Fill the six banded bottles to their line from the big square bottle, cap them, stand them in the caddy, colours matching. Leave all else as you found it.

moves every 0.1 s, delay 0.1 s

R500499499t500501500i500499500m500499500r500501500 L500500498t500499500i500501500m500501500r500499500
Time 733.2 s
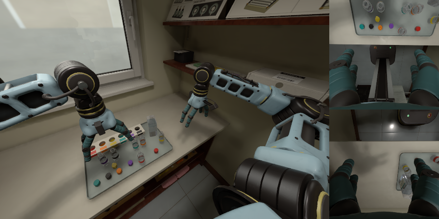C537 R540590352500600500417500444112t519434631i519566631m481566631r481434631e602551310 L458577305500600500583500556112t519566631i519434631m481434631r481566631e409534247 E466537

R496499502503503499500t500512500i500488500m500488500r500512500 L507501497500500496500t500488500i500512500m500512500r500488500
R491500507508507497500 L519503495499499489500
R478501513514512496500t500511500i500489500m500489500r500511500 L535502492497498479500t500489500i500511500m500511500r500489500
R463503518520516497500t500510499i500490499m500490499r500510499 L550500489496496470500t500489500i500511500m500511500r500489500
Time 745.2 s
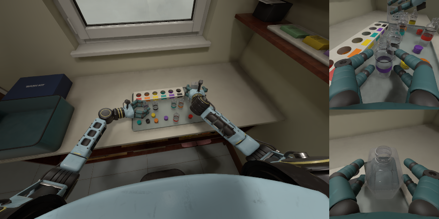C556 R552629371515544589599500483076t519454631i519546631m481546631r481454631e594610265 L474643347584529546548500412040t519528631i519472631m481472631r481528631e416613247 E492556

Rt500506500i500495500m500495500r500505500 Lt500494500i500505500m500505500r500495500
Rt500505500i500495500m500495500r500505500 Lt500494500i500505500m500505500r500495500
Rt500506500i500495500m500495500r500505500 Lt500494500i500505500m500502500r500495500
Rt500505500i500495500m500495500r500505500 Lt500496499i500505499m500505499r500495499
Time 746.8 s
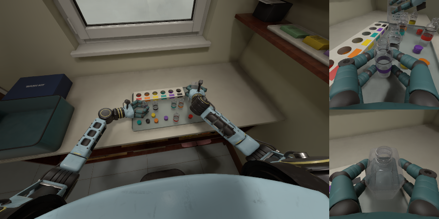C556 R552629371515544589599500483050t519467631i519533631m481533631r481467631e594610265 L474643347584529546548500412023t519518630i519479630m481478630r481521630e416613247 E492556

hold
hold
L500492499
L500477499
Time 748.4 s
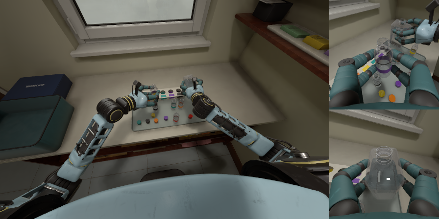C556 R538611365490528595595474518050t519467631i519533631m481533631r481467631e602604266 L491603340562537570575500434023t519518630i519479630m481478630r481521630e418614244 E492556

R473481486507472474500e522470514
R473481487506472472500e519468518
R473481488505474471500e514468522
R474480488504475469500 Lt500487495
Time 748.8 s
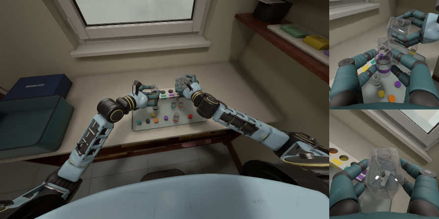C556 R528605361468528591572445542050t519467631i519533631m481533631r481467631e610594270 L491603340562536570575500434023t519518630i519479630m481478630r481521630e418615245 E492556

R473479487502477468500 L499499499
R472479487501478467500
R470478486500480466500
R467476486499481465500
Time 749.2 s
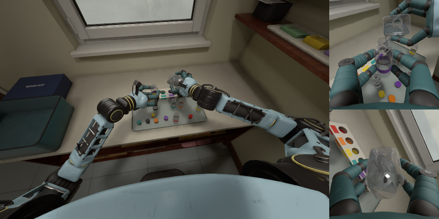C556 R519599357458540581534424555050t519467631i519533631m481533631r481467631e612585279 L491603341562536570575500434023t519519630i519479630m481478630r481521630e418615245 E492556

R466476485498484466500t500519496i500472492m500472492r500528492
R466476484498487470500
R471479485498490476500
R477483488499493483500
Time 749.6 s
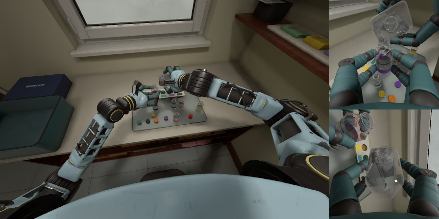C556 R504588351462558573494420560050t519467631i519533631m481533631r481467631e598576292 L487599340562537570575500434023t519519630i519479630m481478630r481521630e414611244 E492556

R485488492499496489500
R492493495
hold
hold
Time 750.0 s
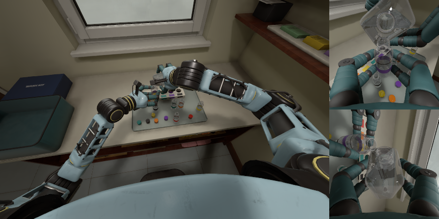C556 R499585349467563570481423561050t519467631i519533631m481533631r481467631e589574300 L487599340562536570575500434023t519518630i519479630m481478630r481521630e414611244 E492556

R500498498501500500500
Re500497501
hold
hold
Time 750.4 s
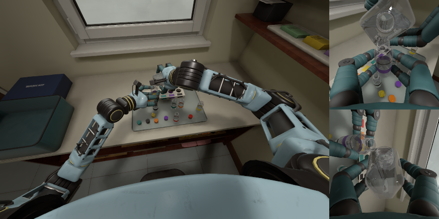C556 R499585349467563570481423560050t519467631i519533631m481533631r481467631e589574300 L487599340562536570575500434023t519518630i519480630m481478630r481521630e414611244 E492556

hold
hold
Lt500487496r500475489
hold
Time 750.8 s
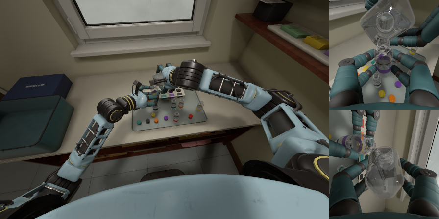C556 R499585349467563570481423560050t519467631i519533631m481533631r481467631e589573300 L487599340562536570575500434023t519518630i519480630m481478630r481521630e414611244 E492556

hold
hold
hold
hold
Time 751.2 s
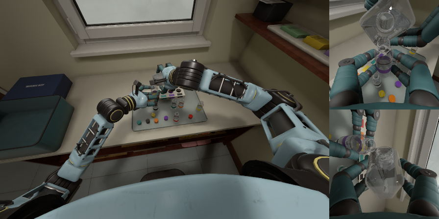C556 R499585349467563570481423560050t519467631i519533631m481533631r481467631e589573300 L487599340562536570575500434023t519519630i519480630m481478630r481521630e414611244 E492556

hold
hold
R500502498503500497500
R499504497505500495500
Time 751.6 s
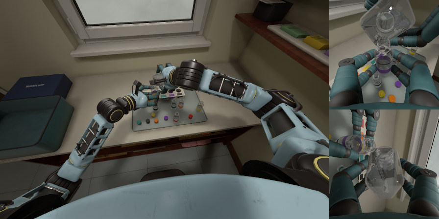C556 R499585349467563570481423560050t519467631i519533631m481533631r481467631e589573300 L487599340562536570575500434023t519519630i519480630m481478630r481521630e414611244 E492556

R500503497506500493500
R500499498507500493500
hold
R500497499503500497500
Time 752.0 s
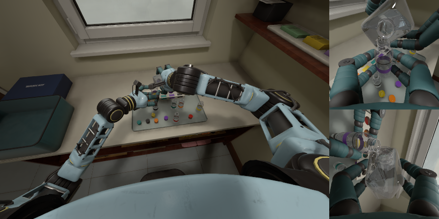C556 R499586349471560574475420555050t519467631i519533631m481533631r481467631e588573300 L487599340562536570575500434023t519519630i519480630m481478630r481521630e414611244 E492556

R500498499502500498500
R501498499
hold
hold
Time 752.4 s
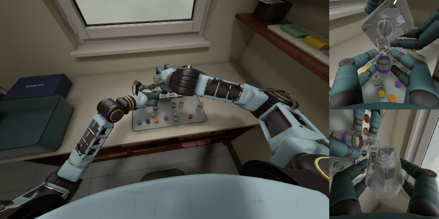C556 R499586349472560575474420554050t519467631i519533631m481533631r481467631e587573301 L487599340562536570575500434023t519519630i519480630m481478630r481521630e414611244 E492556

R500498498
R500498498501500499500 Lt500484494r500475490
hold
hold
